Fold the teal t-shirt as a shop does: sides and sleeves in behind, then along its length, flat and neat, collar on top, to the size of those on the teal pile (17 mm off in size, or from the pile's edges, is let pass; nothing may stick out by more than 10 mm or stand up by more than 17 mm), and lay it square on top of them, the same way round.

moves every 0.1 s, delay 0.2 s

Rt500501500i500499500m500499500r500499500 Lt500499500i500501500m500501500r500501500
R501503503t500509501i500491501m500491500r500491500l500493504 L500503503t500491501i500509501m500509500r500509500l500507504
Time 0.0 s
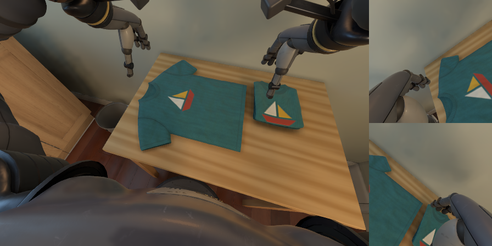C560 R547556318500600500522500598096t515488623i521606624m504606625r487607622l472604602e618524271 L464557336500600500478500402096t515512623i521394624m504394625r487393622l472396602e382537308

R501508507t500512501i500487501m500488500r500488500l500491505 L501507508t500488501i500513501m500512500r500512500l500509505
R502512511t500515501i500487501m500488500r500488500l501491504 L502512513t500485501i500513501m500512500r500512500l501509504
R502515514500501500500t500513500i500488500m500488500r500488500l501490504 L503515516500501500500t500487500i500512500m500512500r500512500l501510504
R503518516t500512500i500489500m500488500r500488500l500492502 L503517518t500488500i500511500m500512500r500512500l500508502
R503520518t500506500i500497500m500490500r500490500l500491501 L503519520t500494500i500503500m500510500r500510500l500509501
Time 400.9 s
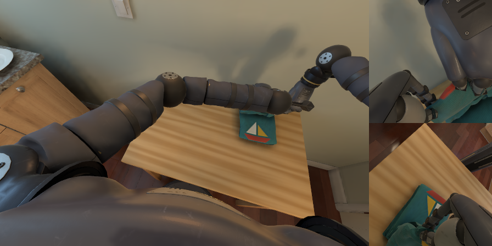C560 R604619340502591541470540413002t518533625i521550625m508551626r487548622l472549610e622558268 L575619347508598520479521405002t511465625i522450626m505446629r487451622l473451609e485569318

R499499495497500501500 L498499495498500500500
R498500494496500501500 L498500494498500501500
R498499492496500501500 L498500493498500501500
R498499492496500501500 L498499491497500501500
R498499491495500501500 L497499491497500501500
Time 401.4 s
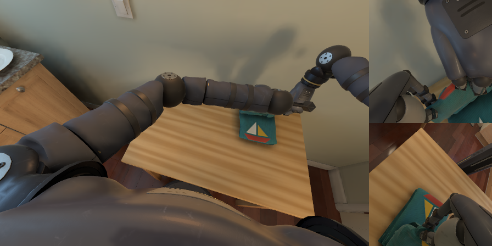C560 R603619337501593536469534411002t518534625i521550625m508551626r487548622l472549610e622558268 L575619344507598516478517404002t511465625i522450626m505446629r487451622l473451609e485570318

R498499492495500501500 L498499491497500501500
R498499492496500501500 L498499492497500500500
R498500492496500501500e500498501 L498499492497500500500
R498500492496500501500e500498501 L497500493497500501500
R499499493496500500500e500498501 L498500493497500501500
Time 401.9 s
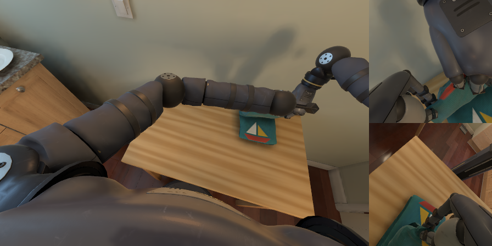C560 R602619333499596529469527409002t518534625i521550626m508551626r487548622l472549610e622559268 L574618339506599511478512403002t511466625i522450626m505447628r487451622l473451609e484570318

R499499494496500500500m497487493 L498499494
R499499496497500501500 L499499495498500500500
R499499496498500501500 L499499496
Rt504543477
L499500499
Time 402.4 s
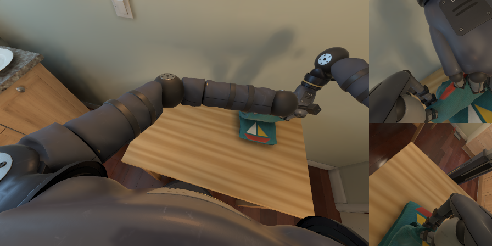C560 R601618329498597522469521407002t517534624i521550626m504551626r487548622l472549610e622558268 L573618336505600506478507403002t511466625i522450626m505447628r487451622l473451609e484571318

hold
Rm502486493
hold
hold
hold
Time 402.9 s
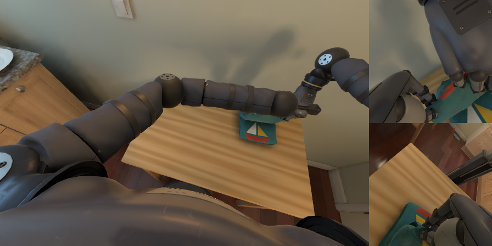C560 R601618329498598522469520407001t517534625i521550626m502550626r487548622l472549610e622558268 L573618335505600506478507403002t511466625i522450626m505447628r487451622l473451609e484571318

Rt504544477
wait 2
R500498501t504543476 L500498501
R500496502501500500500 L500496502
R500495503502500500500 L501494503
R501494504502500499500 L500494504501500500500
R501493504502500499500 L501493504
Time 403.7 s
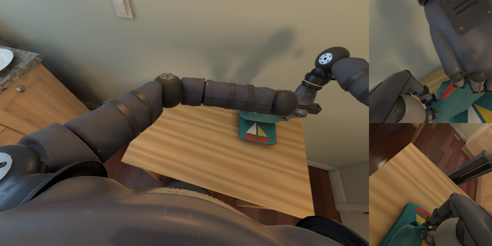C560 R601618329498597522469520407001t517535625i521551626m501550626r487548622l472549610e622558268 L573618336505600506478507403002t511466625i522450626m505447628r487451622l473451609e484570318

R501493505503500499500 L501493505502500500500
R501493505503501499500 L501493506e501492502
R501492506503501500500 L501492506501500499500
R501492506503500500500 L501491506502500499500
R501492507503500499500 L501492507
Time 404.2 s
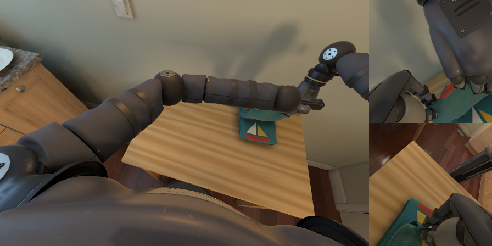C560 R602614332499596527469525408001t517535625i521551626m501550626r487548622l472549610e622556268 L573614338505600508478509403002t511466625i522450626m505447628r487451622l473451609e484568319

R501491508503500499500 L501492508502500500500
R502491508504500499500 L501491508
R502492508504500499500 L502491508502500499500
R502491509504500499500 L502491509502500499500
R502491510504500499500 L502491510503500499500
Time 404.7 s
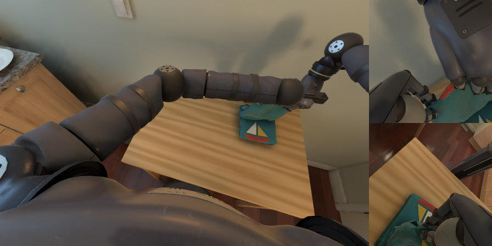C560 R603610336500595532469531410001t517535625i521551626m501550626r487548622l472549610e622555269 L574610343506599511478512403002t511466625i522450626m505447628r487451622l473451609e484565319

R502491510504500499500 L502490511503500499500
R502491510505500499500 L502491511503500499500
R503491511505500499500 L502491510503500499500
R503492511504500499500 L502491510503501499500
R502492511504500499500 L502492512503501499500
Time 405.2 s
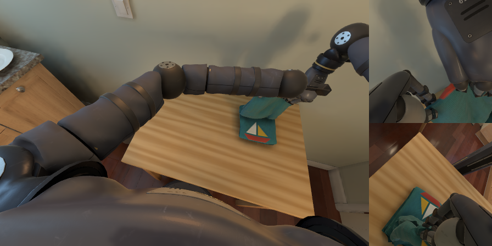C560 R604605342502592540470538413001t517535625i521551626m501550626r487548622l472549610e622553270 L575605348507598516478517404002t511466625i522450626m505446628r487451622l473451609e485563320

R502493512504500499500 L502494513502501499500
R503494512504500499500 L502495512502501499500
R503496513504500499500 L502496513501501499500
R503497513504501499500 L503496514501502499500
R503497514503501499500 L503497515501503499500e500493502
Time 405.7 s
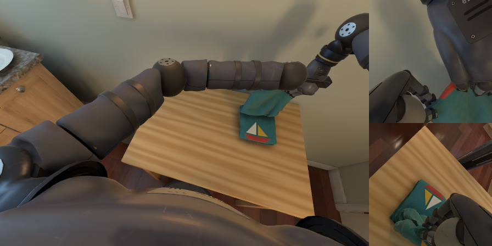C560 R606601348503589546471545416001t517535625i521551626m501550626r487548622l472549610e620552272 L577601355509597520477522405002t511465625i522450626m505446629r487451622l473451609e485561320

R503498515503501499500e494495509 L503497516501503499500e501495501
R502498514503501499500 L502498515501503500500e500497500
R502498511503501500500 L502499513501504500500
R502499508502502500500 L502498510
R501499506 L501499507500502499500
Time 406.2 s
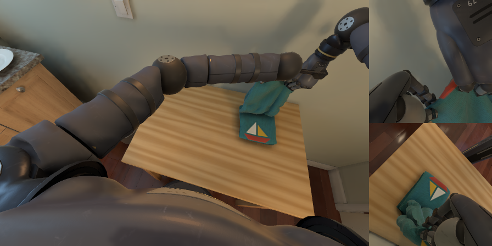C560 R607600356505586551470550419001t517535625i521551626m501550626r487548622l472549610e617550276 L579600363511597521473523407002t511465625i522450626m505446629r487451622l473451609e485559320

R501500503 L501500504500502500500
R500501500500501500500 L500502502
R500504498500502500500 L500504499
R500506497 L499506498
R499507497499501500500 L499507498500500499500
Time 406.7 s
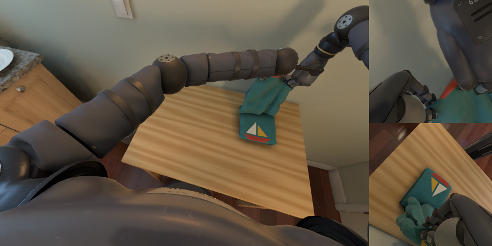C560 R608600359507585552468552420001t517535625i521551626m501550626r487548622l472549610e616551278 L580600366512597521469524408002t511465625i522450626m505446629r487451622l473451609e485559320

R499506498 L499506498
L499504499
hold
hold
hold
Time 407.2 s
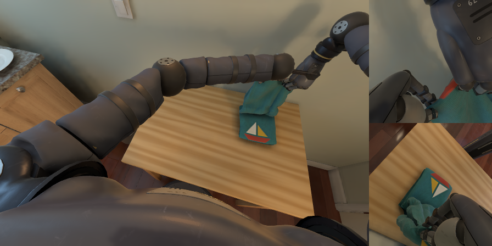C560 R608603358507585551467551420001t517535625i521551626m502550626r487548622l472549610e616552277 L579603366513597521469524408002t511465625i522449626m505446629r487451622l473451609e485561320

hold
hold
hold
hold
hold
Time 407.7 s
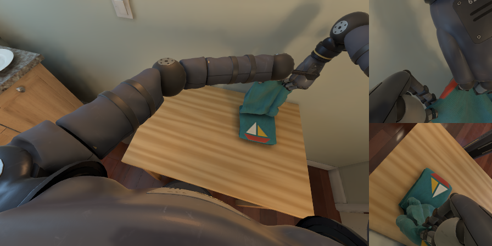C560 R608603358507585551467551420001t517535625i521551626m502550626r487548622l472549610e616552277 L579603366513597521469524408002t511465625i522449626m505446629r487451622l473451609e485561320

hold
hold
hold
hold
hold
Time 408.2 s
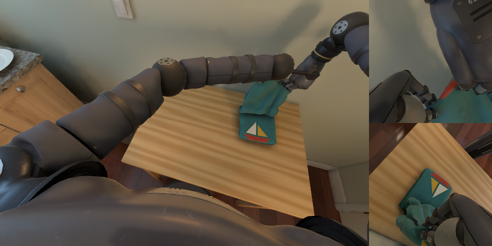C560 R608603358507585551467551420001t517535625i521551626m502550626r487548622l472549610e616552277 L579603366513597521469524408002t511465625i522449626m505446629r487451622l473451609e485561320

hold
hold
hold
hold
hold
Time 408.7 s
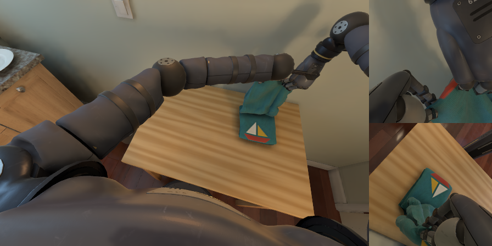C560 R608603358507585551467551420001t517535625i521551626m502550626r487548622l472549610e616552278 L579603366513597521469524408002t511465625i522449626m505446629r487451622l473451609e485561320

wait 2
R499500497499501500500 L499500498
R499500495 L499500496499500501500
R498501493499500501500 L498500494498500501500
R498501492498500501500 L498500492497499501500
R498501490497501501500 L498501492497499501500
R498501490 L498502491497500501500
R498502490498501500500 L498503490497499501500
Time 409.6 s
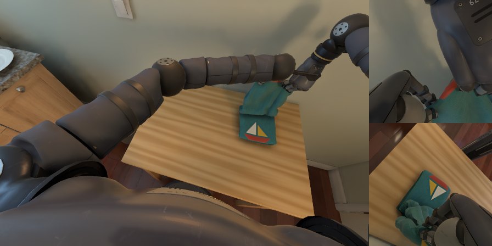C560 R607604355507587549466549420001t517535625i521551626m502550626r487548622l472549610e617552276 L579603363512598518469521407002t511465625i522450626m505446629r487451622l473451609e485561320

R497503490497501501500 L497503490497499502500
R497504489496500501500 L497504489497499502500
R498505489496500501500 L497505489497499502500
R498506489496500501500 L498507489497499502500
R498507489496500501500 L498508489497499501500
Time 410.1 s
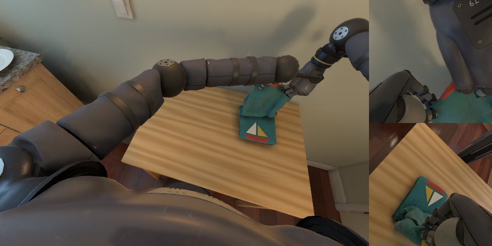C560 R606605349506589545464544417001t517535625i521551626m501550626r487548621l472549610e619553274 L578605358509599513470515406002t511465625i522450626m505446629r487451622l473451609e485562320

R497509489497500501500 L497509489497499501500e501502500
R497509490497500501500 L497509490497499501500
R498508490497500501500 L497508490498500501500
R498508490497500501500 L497508490498500501500
R498509491 L498509491
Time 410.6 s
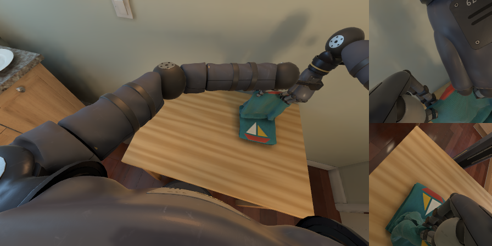C560 R604610344505592539464538415001t517535625i521551626m501550626r487548621l472549610e620555271 L576609352506599508472509405002t511466625i522450626m505446628r487451622l473451609e485564320

R498509492499500501500 L498509492499500501500
R498508492499500501500 L498508493499500501500
R498507493 L498507493498500500500
R499506494499501500500 L498507494
R499506495 L498506495
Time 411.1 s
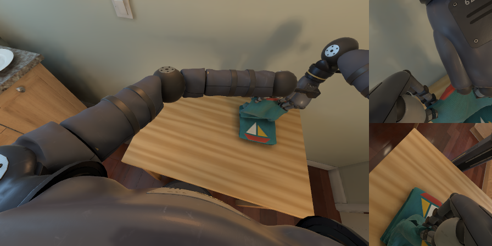C560 R603614339503593536463534414001t517535625i521551626m501550626r487548621l472549610e622557269 L575614347505600506472507404002t511466625i522450626m505447628r487451622l473451609e484566319

R499506496e502498497 L499505496
R499505497 L499504497
L499502498
R499500499 L499501499
hold
